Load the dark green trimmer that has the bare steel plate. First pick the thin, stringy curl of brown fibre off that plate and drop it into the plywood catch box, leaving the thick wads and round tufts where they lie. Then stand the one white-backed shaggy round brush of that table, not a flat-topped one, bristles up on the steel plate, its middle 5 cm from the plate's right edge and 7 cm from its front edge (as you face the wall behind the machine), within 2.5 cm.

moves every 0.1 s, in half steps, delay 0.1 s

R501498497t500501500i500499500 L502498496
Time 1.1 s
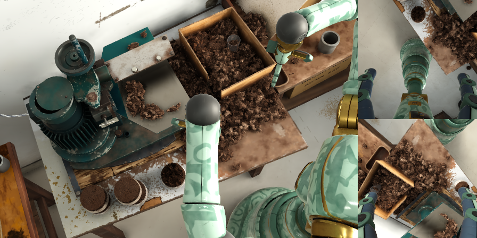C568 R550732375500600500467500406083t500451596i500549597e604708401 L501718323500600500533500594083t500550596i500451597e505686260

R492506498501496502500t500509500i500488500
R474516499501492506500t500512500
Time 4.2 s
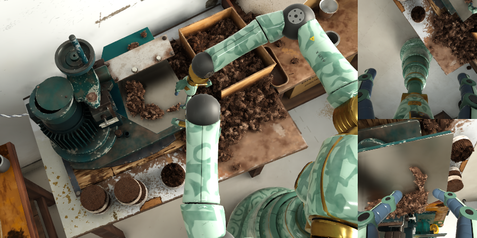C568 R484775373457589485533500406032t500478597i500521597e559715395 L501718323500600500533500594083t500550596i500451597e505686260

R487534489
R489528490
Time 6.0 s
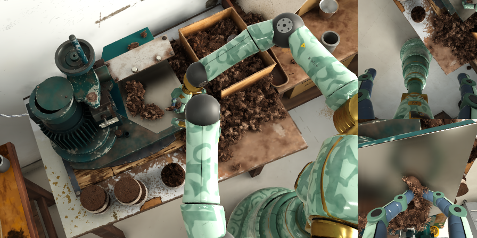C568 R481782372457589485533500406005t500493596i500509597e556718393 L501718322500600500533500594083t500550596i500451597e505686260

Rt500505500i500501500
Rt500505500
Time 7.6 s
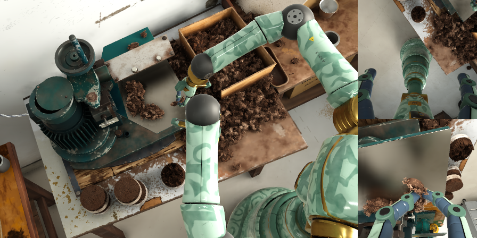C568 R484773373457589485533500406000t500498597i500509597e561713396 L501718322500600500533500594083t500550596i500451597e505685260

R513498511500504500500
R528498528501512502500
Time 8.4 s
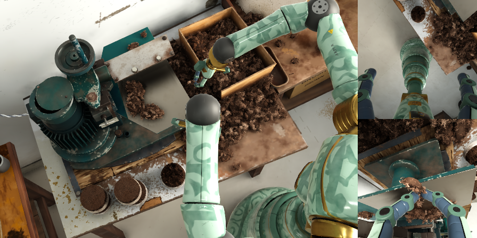C568 R501774393453588497507500400000t500498597i500509597e582716403 L501718323500600500533500594083t500550596i500451597e505686260

R552530579501532502500e544522504
R547538579501532502500
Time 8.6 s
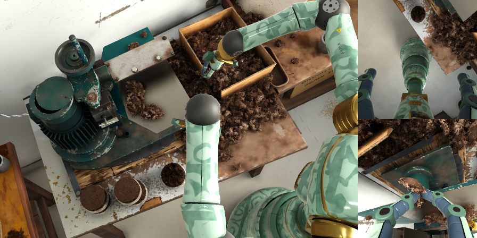C568 R506777402452588503495501400000t500498597i500509597e588718404 L501718323500600500533500594083t500550596i500451597e505686260

R543544577501530502500
R541546576501530502500
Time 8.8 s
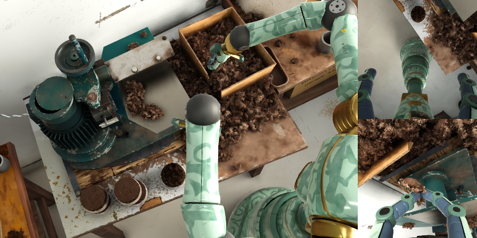C568 R511782411452587509484501401000t500498597i500509597e591720404 L501718323500600500533500594083t500550596i500451597e505686260

R540548574501530502500
R537550573501530502500
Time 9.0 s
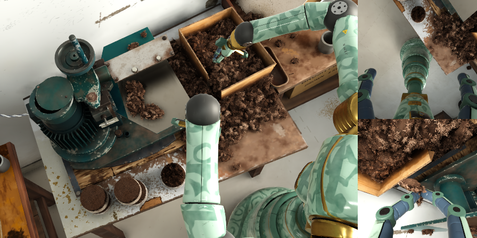C568 R515787420453587514472501404000t500498597i500509597e592722404 L501718323500600500533500594083t500550596i500451597e505686260

R533548567501528502500
R529542557501524502500
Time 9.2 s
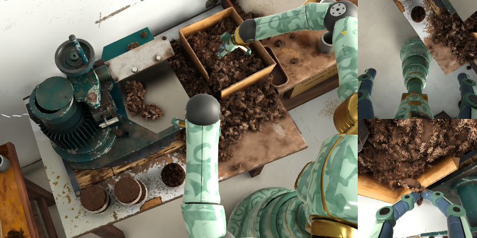C568 R519793428454587519462501408000t500498597i500509597e591724404 L501718323500600500533500594083t500550596i500451597e505686260

R523532542500518500500
R515522529500512500500
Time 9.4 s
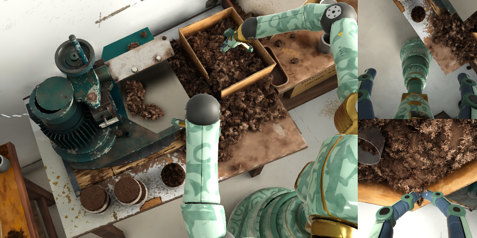C568 R522798435456587523454500411000t500498597i500509597e589726403 L501718323500600500533500594083t500550596i500451597e505686260

R508510514
hold
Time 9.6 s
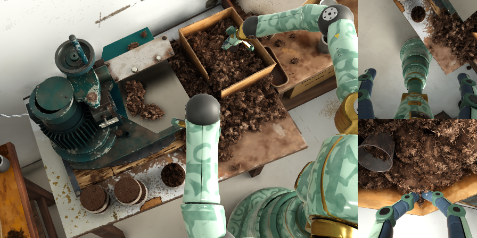C568 R523800438457587525451500413000t500498597i500509597e589726403 L501718323500600500533500594083t500550596i500451597e505686260

hold
hold
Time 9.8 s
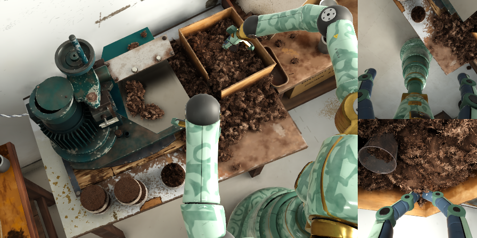C568 R523800438457587525451500413000t500498597i500509597e588726403 L501718323500600500533500594083t500550596i500451597e505686260

hold
R500498496
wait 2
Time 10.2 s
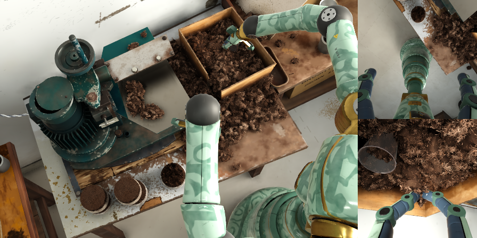C568 R523800438457587525451500413000t500498597i500509597e588726403 L501718323500600500533500594083t500550596i500451597e505686260

R501496495
hold
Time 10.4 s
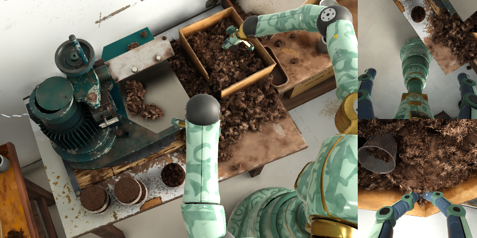C568 R523800438457587525451500413000t500498597i500509597e588726403 L501718323500600500533500594083t500550596i500451597e505686260

hold
R501498497
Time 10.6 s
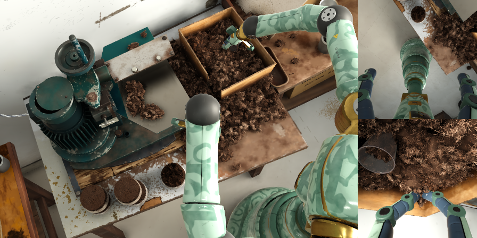C568 R523800437457587525451500413000t500498597i500509597e588726403 L501718323500600500533500594083t500550596i500451597e505686260

Rt500493502i500503501
Rt500470504i500528503
Rt500444495i500553493
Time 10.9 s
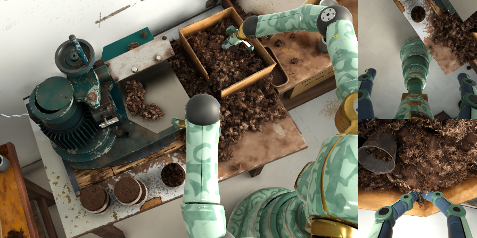C568 R523800437457587525451500413014t500490599i500514599e588726403 L501718323500600500533500594083t500550596i500451597e505686260

Rt500440483i500557483
Ri500541480
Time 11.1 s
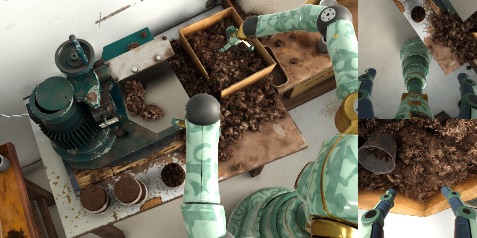C568 R523800437457587525451500413083t500448596i500552596e588726403 L501718323500600500533500594083t500550596i500451597e505686260

Rt500481486i500521484
Rt500492492
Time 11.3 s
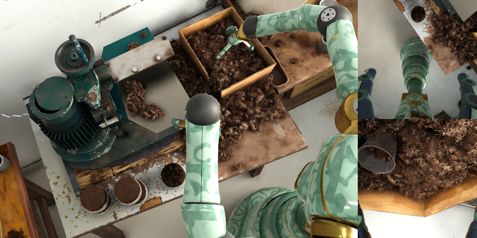C568 R523800437457587525451500413083t500431584i500570583e588726403 L501718323500600500533500594083t500550596i500451597e505686260

hold
R503496493t500501501i500496504 L501498495
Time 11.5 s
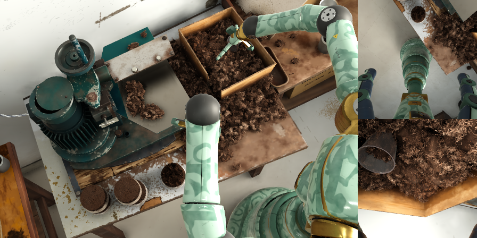C568 R523800437457587525451500413083t500428580i500572580e588726403 L501718323500600500533500594083t500550596i500451597e505686260

R503492477t500511509i500489509 L495498480
R504486456 L488498461
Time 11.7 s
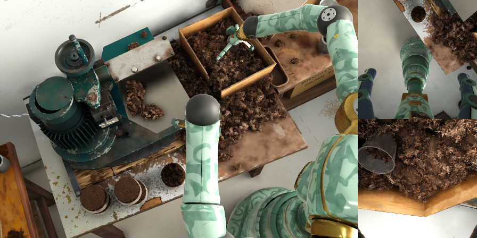C568 R523800436457587525451500413083t500431583i500569584e589726403 L501718321500600500533500594083t500550596i500451597e505686259

R505480430i500490507 L483500440
R506474413t500505503i500491506 L478498427
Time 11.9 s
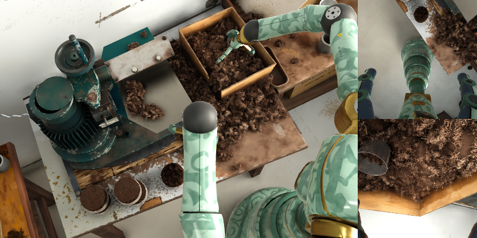C568 R523798429457587525451500413083t500438589i500562589e593725404 L499718315500600500533500594083t500550596i500451597e505687253

R507472403500498500500t500504503 L474498425
R507472398t500508505i500496502 L477498430
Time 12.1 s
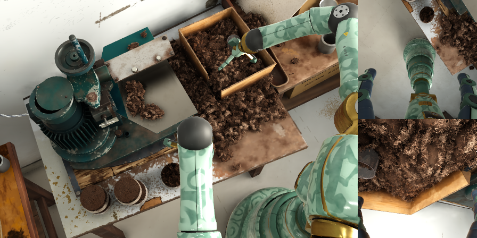C568 R524795419457587524452501412083t500440590i500557592e597724403 L496718307500600500533500594083t500550596i500451597e505689246

R505470395499498498500t500511506i500492503 L483500445
R506472394t500502501i500499500 L489500462
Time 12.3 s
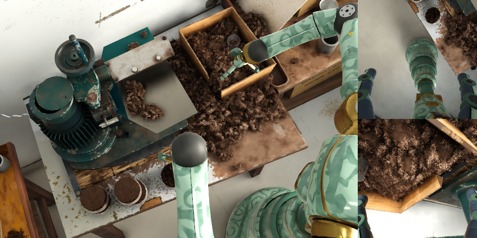C568 R525792407457587524452501412083t500446594i500554594e599724403 L494718301500600500533500594083t500550596i500451597e505690241

R506472396500498500500 L495498480
R506474396498498501500
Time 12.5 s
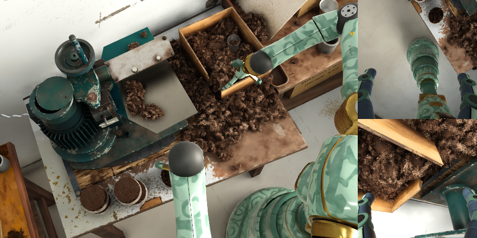C568 R525789396457587524453501412083t500446594i500554594e598724403 L493718299500600500533500594083t500550596i500451597e505691239

R502478394
R496484393499498498500e437498503
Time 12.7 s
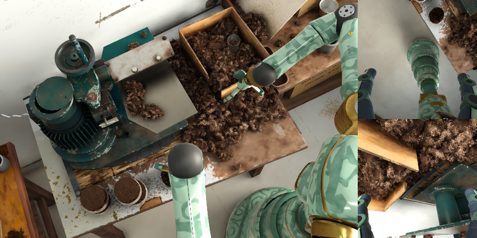C568 R526787385457587523453500412083t500445593i500555593e595725404 L493718299500600500533500594083t500550596i500451597e505691239

R490490394 L501500497
R486496394500498500500
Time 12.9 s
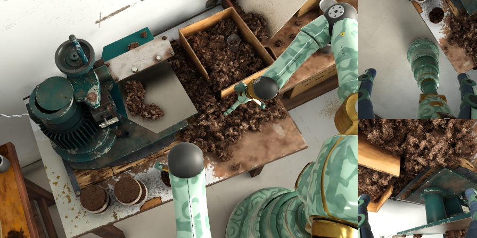C568 R524786374457587523454500411083t500445593i500555593e586725403 L493718299500600500533500594083t500550596i500451597e505691239

R480504393500498500500
R477512395499498498500
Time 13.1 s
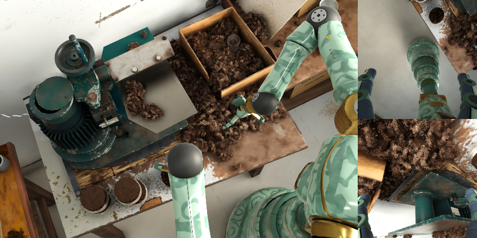C568 R522786362457587522454500411083t500445593i500555593e574727401 L493718299500600500533500594083t500550596i500451597e505691239

R468522400499498498500
R462530406500498500500e392532441
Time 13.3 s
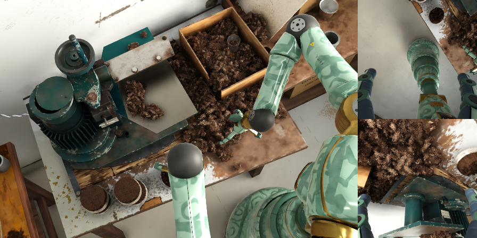C568 R519789351457588522455500411083t500445593i500555593e562730396 L493718299500600500533500594083t500550596i500451597e505691239

R456540414500498500500e404532434
R449548423500498500500
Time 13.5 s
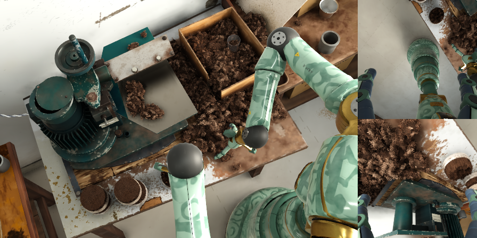C568 R514793342457588522456500410083t500445593i500555593e551734389 L493718299500600500533500594083t500550596i500451597e505690239

R446556432499496498500
R444560441
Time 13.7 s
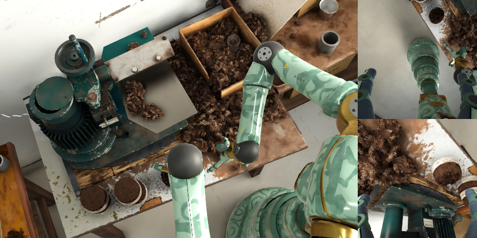C568 R508799334457588521457501410083t500444593i500555593e544739381 L493718299500600500533500594083t500550596i500451597e505690239

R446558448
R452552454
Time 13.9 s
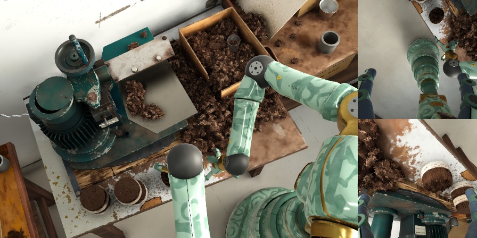C568 R502806328458588521457500410083t500444593i500555593e540743374 L493718299500600500533500594083t500550596i500451597e505690239

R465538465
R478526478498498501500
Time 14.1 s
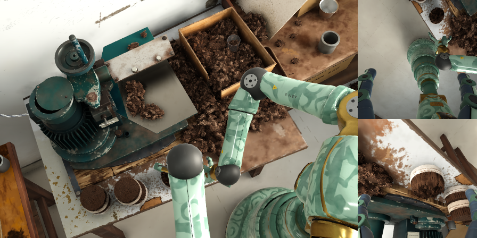C568 R497810324458588521457500410083t500444593i500555593e538747368 L492718298500600500533500594083t500550596i500451597e505690239

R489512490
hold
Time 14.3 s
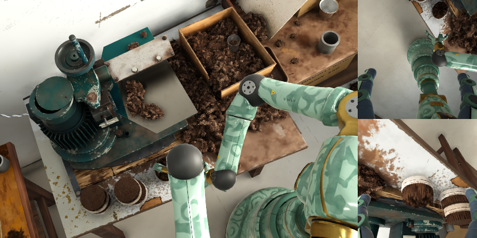C568 R496812323457588520458500409083t500444593i500555593e538748367 L493718298500600500533500594083t500550596i500451597e505690239

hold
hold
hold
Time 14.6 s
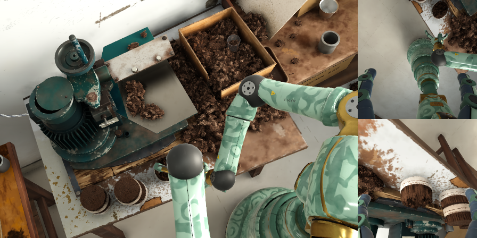C568 R496812323457588519458500409083t500444593i500555593e538748367 L493718298500600500533500594083t500550596i500451597e505690239

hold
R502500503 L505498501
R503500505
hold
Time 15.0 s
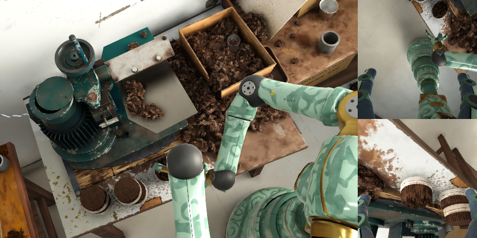C568 R496812323457588520458500409083t500444593i500555593e538748367 L493718299500600500533500594083t500550596i500451597e505690239

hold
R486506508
